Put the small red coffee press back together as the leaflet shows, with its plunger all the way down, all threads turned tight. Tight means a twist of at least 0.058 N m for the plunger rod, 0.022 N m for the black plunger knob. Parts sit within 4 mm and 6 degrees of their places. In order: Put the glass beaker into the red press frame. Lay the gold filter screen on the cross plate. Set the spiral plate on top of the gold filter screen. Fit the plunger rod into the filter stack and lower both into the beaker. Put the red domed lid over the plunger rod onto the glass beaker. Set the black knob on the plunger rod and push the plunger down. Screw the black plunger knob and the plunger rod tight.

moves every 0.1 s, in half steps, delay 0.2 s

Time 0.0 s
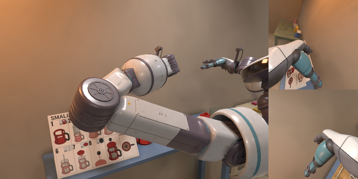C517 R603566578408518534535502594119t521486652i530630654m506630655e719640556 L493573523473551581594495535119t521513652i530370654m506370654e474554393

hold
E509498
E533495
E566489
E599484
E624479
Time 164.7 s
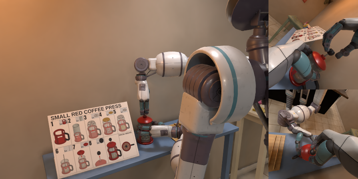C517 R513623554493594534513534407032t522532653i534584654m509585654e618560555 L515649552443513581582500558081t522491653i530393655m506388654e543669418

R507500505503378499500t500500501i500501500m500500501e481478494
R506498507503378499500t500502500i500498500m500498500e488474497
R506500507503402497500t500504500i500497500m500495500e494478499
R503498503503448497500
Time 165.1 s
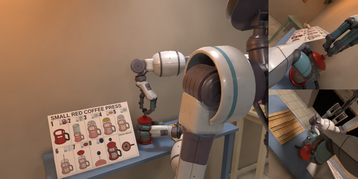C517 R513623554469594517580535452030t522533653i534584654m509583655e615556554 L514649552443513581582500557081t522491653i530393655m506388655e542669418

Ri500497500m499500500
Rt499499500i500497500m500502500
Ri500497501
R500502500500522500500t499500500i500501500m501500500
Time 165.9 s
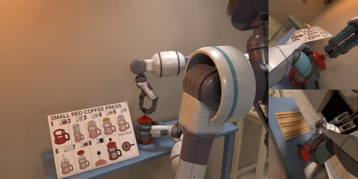C517 R513624554475594524569535437021t521538653i534578654m509580654e615557554 L514649552443513581582500557081t522491653i530393655m506388655e542668418

R494504498499620502500t502521493i499491497m500489496e525518508
R494504499499616502500t503523493i498490497m500488496
R493504501497612501500i498490497e534510512
R494504504497610501500
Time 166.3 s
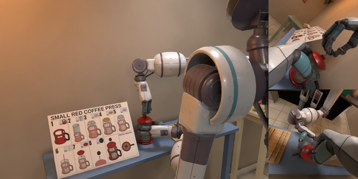C517 R513624553502594535496535407019t521539652i534578654m509580654e619560555 L514649552443513581582500557081t522491653i530393655m506388655e542668418

R494504504499608502500e540496513
R493504506501606503500
R495504507501602503500e538486512
R498504506498600504500e536484513
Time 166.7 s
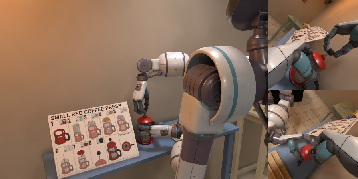C517 R513624553527594523430535438019t521539653i533578654m509580654e625559557 L514649552443513581582500557081t522491653i530393655m506388655e542668418

R499504508498598504500
R499504508501596503500
R499504508502596501500
R501504507502598501500
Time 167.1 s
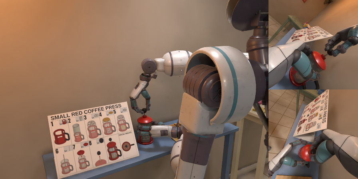C517 R513624554535594500406535500019t521539653i533578654m509580654e631555559 L514649552443513581582500557081t522491653i530393655m506388655e542669418

R503504508501598503500
R503504508501598503500
R504504506502598501500
R506504507501600498500e484494496
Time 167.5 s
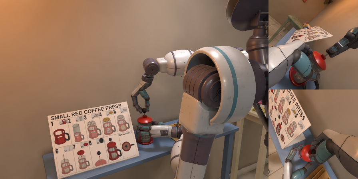C517 R512624554525594477429534562019t521539653i533578654m509580654e633553560 L515649552443513581582500557081t522491653i530393655m506388655e542669418

R507504505501604498500e478496495
R507504505503608499500e473500493
R508504501503612499500e467508490
R508504501501614498500t502522493m499489496e463514489
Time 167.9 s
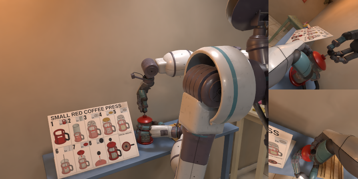C517 R513624554502594465491535593019t521539653i533578654m509579654e629553559 L514649552443513581582500557081t522491653i530393655m506388655e542669418

R506502501501586498500t501511497i499496499m500495498e469512491
R504498500502540496500t500499500i500501500m501500500
R503496499m500501500
R502496501
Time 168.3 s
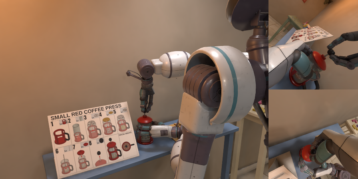C517 R513624554482594470545535582020t521538653i533578654m509580654e624555558 L514649552443513581582500557081t522491653i530393655m506388655e542669418

R499496502500470500500t500500499i500501500m500501500
R495498502500424500500t500499500i500501500m500501500e523486508
R493500501500396500500t500496500i500504500m500504500
R494500499502388501500m500504499e531476509
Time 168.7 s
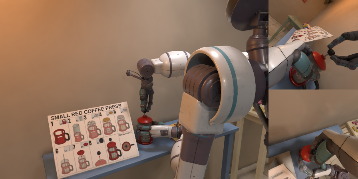C517 R513623554491594467524534591024t521537653i534580654m509582655e626554558 L514649552443513581582500557081t522491653i530393655m506388655e542669418

R494500498502388501500i500502500m500502500e529474508
R494498498501392503500t500498500i500501500
R497500497499396502500e522506505
R497500497499400502500
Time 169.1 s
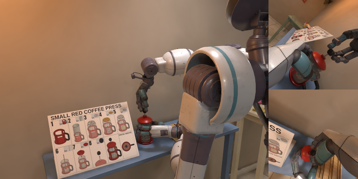C517 R512623554518594471452534581031t521533653i534583654m509585655e631550560 L514649552443513581582500557081t522491653i530393655m506388655e542669418

R497498497499402502500i500501501
R498502495499402502500e502520501
R499500493499402502500t501499500i500501500
R499500493500402500500
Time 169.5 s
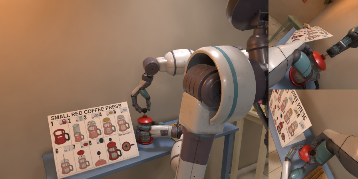C517 R512623554533594490410534528032t521532653i534584655m509585655e632553560 L514649552443513581582500557081t522491653i530393655m506388655e542668418

R501502494500402500500e481522494
R502502494500402500500
R502500494500402500500
R505500493499398497500e465514490
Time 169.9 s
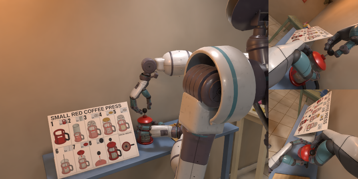C517 R513623554531594515414534462033t522531653i534585654m509585655e629558559 L514649552443513581582500557081t522491653i530393655m506388655e542668418

R504500495499396497500e462506488
R504500495501392498500
R508500497501390498500e462502486
R510502498501388498500
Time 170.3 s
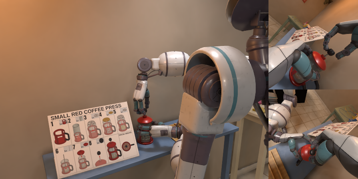C517 R513623554512594532464534413033t522531653i534585654m509585655e622560557 L514649552443513581582500558081t522491653i530393655m506388655e542669418

R508500501501386498500m500498499e470488489
R507502503501382498500m500499499e469482491
R507498505503380497500t500506499i500497500m500496499e479476493
R507498505503378497500t500501500i500498500m500498500e484476496
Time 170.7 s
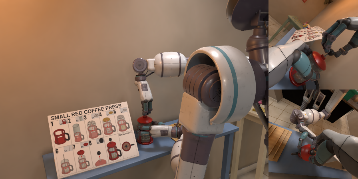C517 R513623554484594530541534415032t522531653i534585654m509584654e616559555 L514649552443513581582500557081t522491653i530393655m506388655e542669418

R505500504503382497500t500503501i500496501m500496501e490474498
R502500505503420499500t500502501i500496500m500496501
R503500503503466499500i500495500m500496500
Rt500505500i500493500m500495500
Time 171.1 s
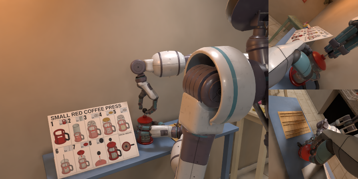C517 R513623553467594511588535469025t522535653i534581655m509580655e615555554 L514649552443513581582500557081t522491653i530393655m506388655e542669418

Rt500502500i500499500m500499500
R500500500501504498500t501510497i499496498m500496498
R496504498500540500500t502519494i499493497m499492496
R495508496500588500500t502524492i498489496m499489495e497522497
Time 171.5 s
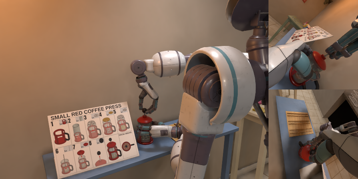C517 R514623554467594511589534471022t522536654i534579655m509578655e615554554 L514649552443513581582500558081t522491653i530393655m506388655e542669418

R495510496500614500500t502523492i498488496m499489495e503524499
R493508497498622499500t503523492m499489495e510522502
R492508499497624501500e519522506
R490506502497622501500e527518509
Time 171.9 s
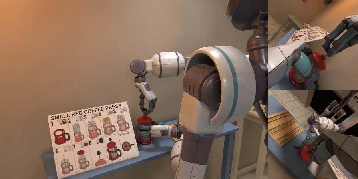C517 R513624553483594531547535419019t521538652i533578654m509577654e615558554 L515649552443513581582500557081t522491653i530393655m506388655e542669418

R492506503499618502500e532514511
R491506505499614502500
R492506508499612502500e540502513
R494506508499608502500e542494514
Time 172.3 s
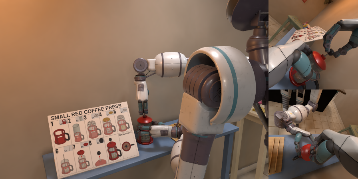C517 R512624554512594533468535412018t521539652i534578654m508577653e620561556 L514649552443513581582500557081t522491653i530393655m506388655e542669418

R496506509499606502500e542490514
R496506509500602504500e540488513
R498506510501600503500e537484511
R500506511501598503500e531482509
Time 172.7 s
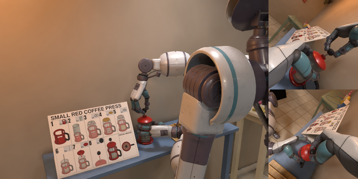C517 R512624554532594515416535459018t521538652i534578654m508576653e627558558 L514649552443513581582500557081t522491653i530393655m506388655e542669418

R502506512501598503500e527490507
R502506510501598503500e522500505
R505508509499598502500e514498504
R505506509502598501500
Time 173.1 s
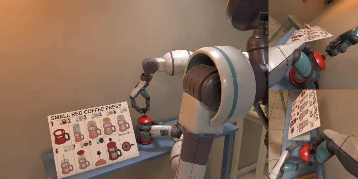C517 R512624555533594491409535525018t521538652i534578654m508576653e632555560 L514649552443513581582500557081t522491653i530393655m506388655e542669418

R505506509502598501500
R506506507502600501500m500491497e492494499
R508506506502604501500e486494496
R509506504501608498500e478498495
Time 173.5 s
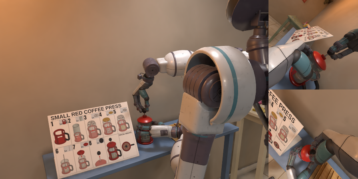C517 R513624555518594471448535578018t521538652i534578654m508576653e632554560 L514649552443513581582500557081t522491653i530393655m506388655e542669418

R510508502501610498500e471506492
R509508499501614498500e465512490
R509506499502606496500t502517496i499492498m500494498e465514490
R504502500502564496500t501505499i500498499m500498499
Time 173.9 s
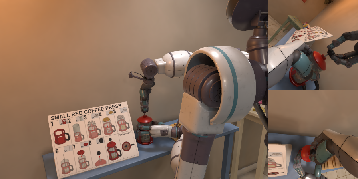C517 R513624555491594466520535591018t521538652i534578654m508575653e628555558 L514649552443513581582500557081t522491653i530393655m506388655e542668418

R500498500501522498500t500499500i500501500m500501500
R499498502501504498500
R497498501501490498500i500501500m500501500
R495498502501448498500t500500499i500501500m500501500
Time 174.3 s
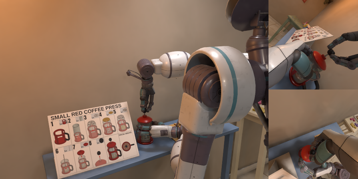C517 R513623555483594470546535582022t521535653i534579654m508577654e624556558 L514649552443513581582500557081t522491653i530393655m506388655e542669418

R493500501500406500500t500498500i500504500m500504500e527484507
R493500501502390501500t500496500m500505500
R494498499501388503500e531472509
R494500498499390502500t500498500
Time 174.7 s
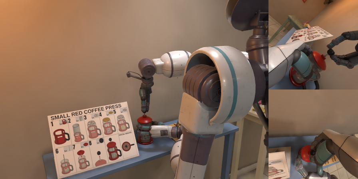C517 R513623555502594466496534594027t521534653i534582654m508580654e628553559 L514649552443513581582500557081t521491653i530393655m506388655e542668418

R494498498499396502500i500501500m500502500e524494506
R495502496499398502500i500501500m501502500
R495498496499400502500i500501500
R498500495499402502500m501501501e506516502
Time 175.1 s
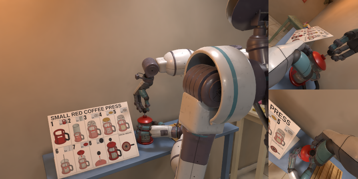C517 R512623555526594477431534564031t521532653i534583654m508583654e632551560 L514649552443513581582500557081t522491653i530393655m506388655e542668418

R499500493499404502500t501500501
R499500493499404502500i500501500
R499500493499402502500e485522494
R501500494500402500500
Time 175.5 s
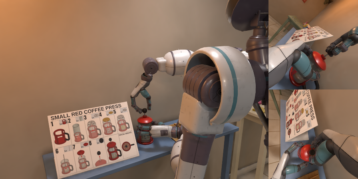C517 R512623554534594500406534503032t521531653i534584654m509584655e632556560 L515649552443513581582500557081t522491653i530393655m506388655e542669418

R502500494500402500500
R505504493499400497500e467518490
R506502496501398498500e461510490
R504498495501394498500
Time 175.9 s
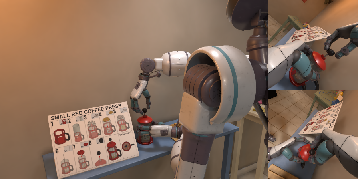C517 R513623554526594522428534440032t522532654i534585654m509584655e627560558 L515649552443513581582500557081t522491653i530393655m506388655e542668418

R506498496501390498500e462502488
R508502497501390498500
R508500501501390498500e465476490
R508500501501388498500t500501500i500499501m500499500e467466490
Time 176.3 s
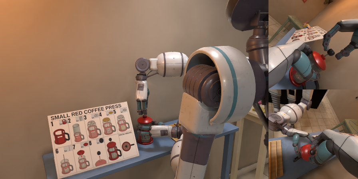C517 R513623554502594534492534406032t522532654i534585654m509584655e620561556 L515649552443513581582500557081t522491653i530393655m506388655e543669418

R507496503503384497500t500503499i499500500m500498499e473470491
R507502503503380497500t500501500m500499500e479482493
R506498507503378499500t500504500i500497500m500496500e486476496
R506500507503394499500t500504500i500496500m500495500e494476499
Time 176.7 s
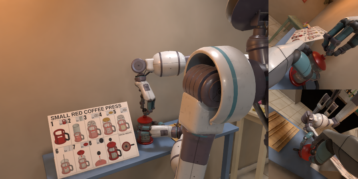C517 R513623554475594524565535432030t522534653i533584654m509583654e615556554 L514649552443513581582500557081t522491653i530393655m506388655e542669418

R502500505503438497500t500505500m500495500
R501500503t500504500i500495500m500501500
R500500500501498498500t500499500i500495500
Ri500495500
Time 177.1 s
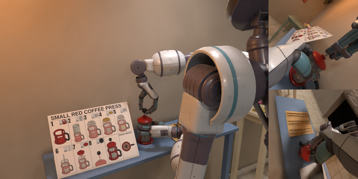C517 R513623554467594510590535472023t522537654i533580655m509580655e614553554 L515649552443513581582500557081t522491653i530393655m506388655e542668418

Rt500509498i500497499m499494498
Rt501517495i499496498m499490497
Rt501514497m500492498
Rt501514496i499494498m500492497
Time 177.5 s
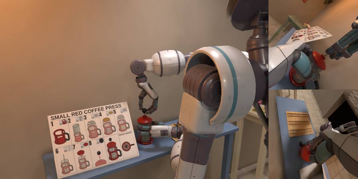C517 R513623554467594510590534472020t522538653i534577654m509580654e614553554 L515649552443513581582500557081t522491653i530393655m506388655e542668418

Rt501516496i499493498m500490497
Rt501516495m499490496
hold
hold
